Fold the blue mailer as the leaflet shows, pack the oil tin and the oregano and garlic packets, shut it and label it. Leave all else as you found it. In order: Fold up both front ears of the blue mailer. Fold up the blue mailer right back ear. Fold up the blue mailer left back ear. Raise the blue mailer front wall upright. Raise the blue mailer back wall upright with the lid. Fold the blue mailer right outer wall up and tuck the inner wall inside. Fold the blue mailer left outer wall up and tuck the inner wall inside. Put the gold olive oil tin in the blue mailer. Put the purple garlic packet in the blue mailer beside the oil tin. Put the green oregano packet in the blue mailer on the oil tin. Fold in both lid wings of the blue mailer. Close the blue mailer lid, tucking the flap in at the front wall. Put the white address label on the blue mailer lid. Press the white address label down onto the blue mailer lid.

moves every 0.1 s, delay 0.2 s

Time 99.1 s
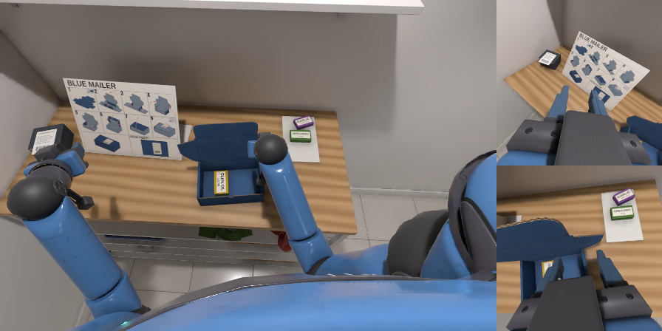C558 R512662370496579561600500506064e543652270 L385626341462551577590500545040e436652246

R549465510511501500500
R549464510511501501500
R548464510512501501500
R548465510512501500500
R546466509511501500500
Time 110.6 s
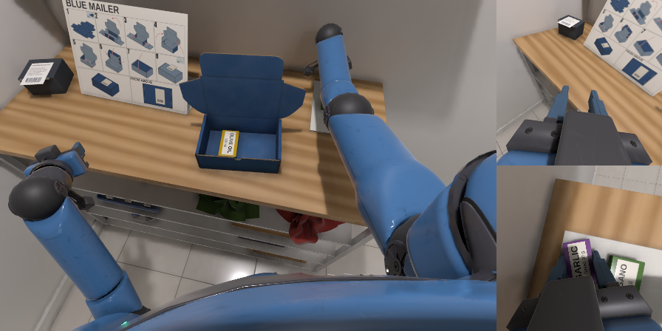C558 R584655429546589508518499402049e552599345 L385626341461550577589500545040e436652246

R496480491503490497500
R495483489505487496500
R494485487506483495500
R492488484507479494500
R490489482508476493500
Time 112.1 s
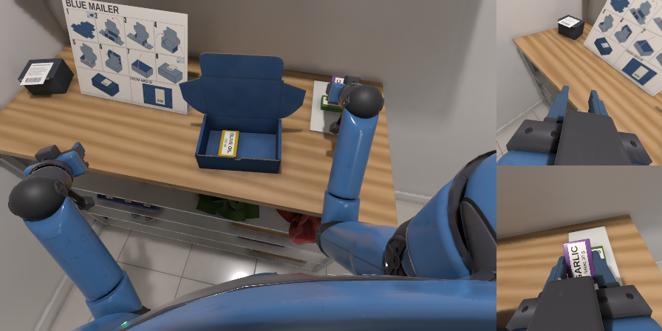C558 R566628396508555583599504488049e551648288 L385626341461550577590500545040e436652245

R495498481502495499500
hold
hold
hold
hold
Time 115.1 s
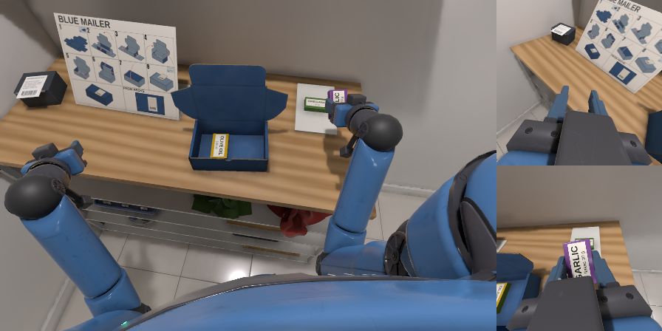C558 R561624380497550586600500504049e550652275 L385624341461550577589500545040e435652247

R501479499e500479500 L500479499e500479500
R501478499e500480500 L500478500e500480501
R500479500e500480500 L500479500e500480500
R499480500e500480500 L500480500e500480500
R500481500e500480499 L500481500e500480499
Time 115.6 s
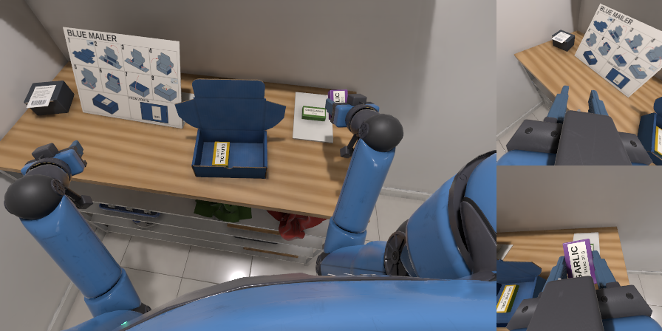C558 R561624380497550586600500504049e550652275 L385624341461550577589500545040e435652247

R500480500e500480500 L500480500e500480500
R500481500e500480499 L500481500e501480499
R500479500e500480500 L500479500e500480500
R500479499e500480500 L500479499e500480500
R500480499e500480499 L500480500e500480499
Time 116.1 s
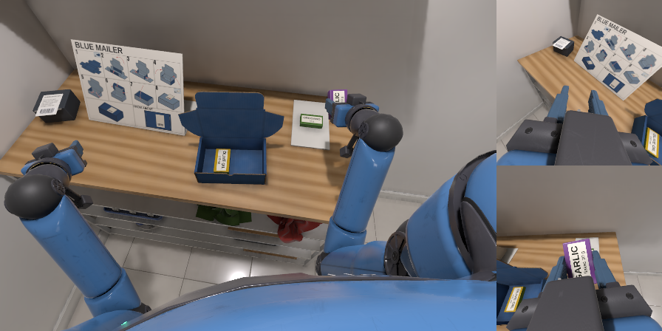C558 R561624380497550586600500504049e550652275 L385624341461550577589500545040e436652247

R500480500e500480500 L500480500e500480500
R500480500e500480500 L500480500e500480499
R500480500e500480499 L500480500e501480499
R500481500e500480498 L500481500e501480498
R500484500e499480496 L501484499e502480496
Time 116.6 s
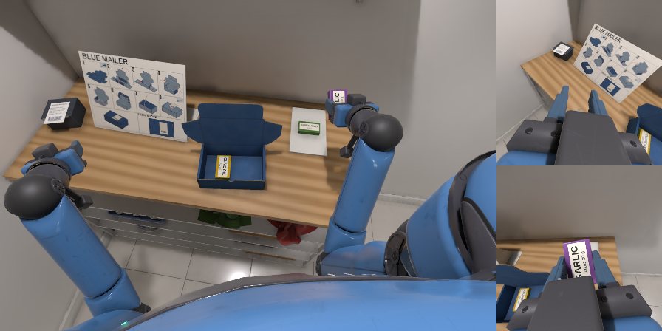C558 R561624380497550586600500504049e550652275 L385624341461550577589500545040e435652247

R500489499e499484495 L500489499e503485496
R500494499e499492497 L500494500e501492498
L500498500
hold
hold
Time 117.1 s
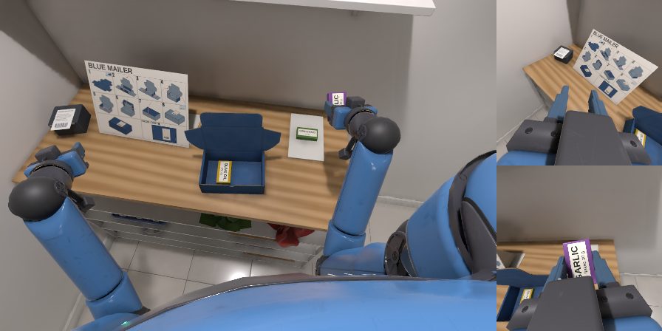C558 R561626380497550586600500504049e549652273 L385626341461550577589500545040e436652246

hold
hold
R490509493497500500500
R478521487494501500500
R467532482492501500500
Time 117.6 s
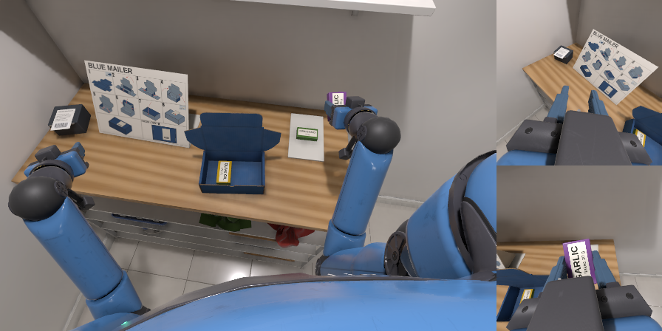C558 R561626380497550586600500504049e550652273 L385626341461550577589500545040e436652245

R461539478491501500500
R459541476490501500500
R459541476489501500500
R458542480489501500500
R457542485489501500500
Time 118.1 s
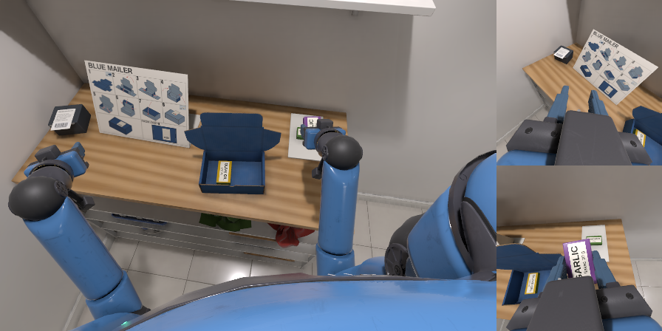C558 R544644370498563578600500502049e547653259 L385626341461550577589500545040e436652246

R456541497490501500500
R455539508490501501500
R454539513489500501500
R454539513489500500500
R454538513490501500500
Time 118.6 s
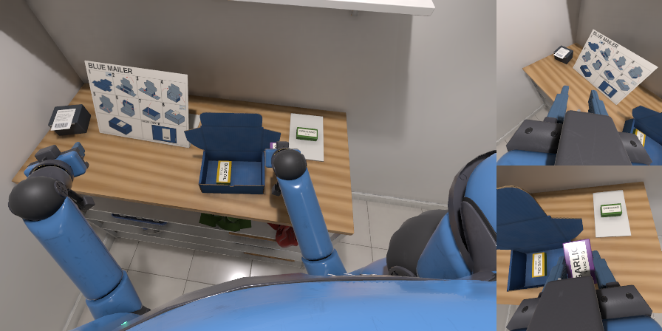C558 R520667366501577564600500499049e547653260 L385626341461550577589500545040e436652246

R456535513491501500500
R465528510492500501500
R476519507495500501500
R489509503
R497502500499500501500
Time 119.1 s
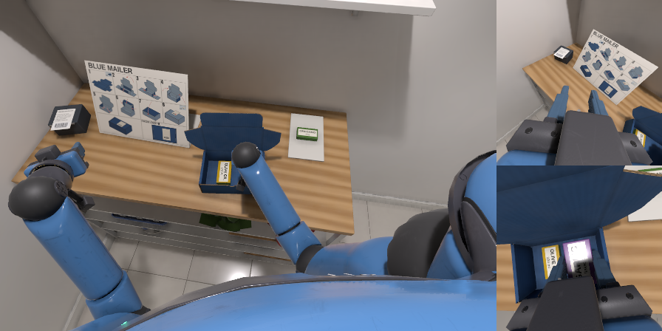C558 R496687372502587549600499497049e537651277 L386626341461550577589500545040e436652245

R501499499
hold
hold
hold
R501510500500499499500
